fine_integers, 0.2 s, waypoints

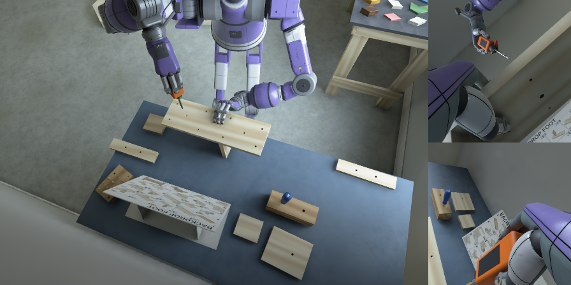R 516 -134 520, 0 0 -100, 90 43 0, 34, tips 1 22 122, 19 68 125, 5 73 126, -14 72 121. L 462 -38 173, 96 -26 -3, 3 22 -97, 12, tips 14 -32 125, 20 -61 125, 5 -58 125, -12 -55 121. Base. Camera 1005 95 1194, -40 -12 -91, -12 99 -8
51586,-13407,52012,-16767,-26512,21,3399,117,2158,12206,1919,6786,12472,539,7327,12596,-1431,7240,12138,46172,-3758,17344,-8962,14982,-12275,1225,1428,-3225,12460,2015,-6051,12545,481,-5849,12497,-1239,-5538,12133,0,0,0

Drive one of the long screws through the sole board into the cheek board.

51680,-13539,52312,-16874,-26528,80,1869,1888,7234,9844,1976,3726,11125,476,5312,11849,-1074,6940,12089,46125,-3745,17504,-8926,14950,-12279,0,1645,-8512,8974,1932,-3010,10973,503,-4683,11941,-1090,-4589,11737,1,0,0
